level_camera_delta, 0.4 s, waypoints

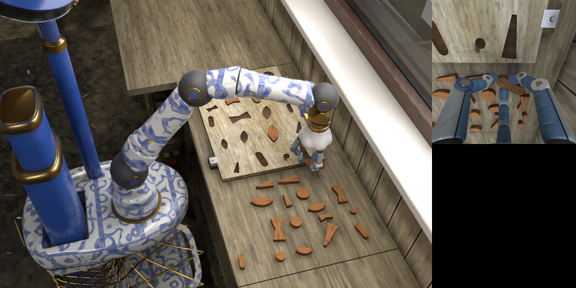R 269 1086 897, 0 100 0, 96 0 -26, 22, tips 0 -21 147, 16 8 146, -16 9 147. Base. Camera 1943, 0 75 66, 100 0 0

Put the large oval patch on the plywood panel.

R430496526500550501485t500502499i490497495m509499496 B500500500
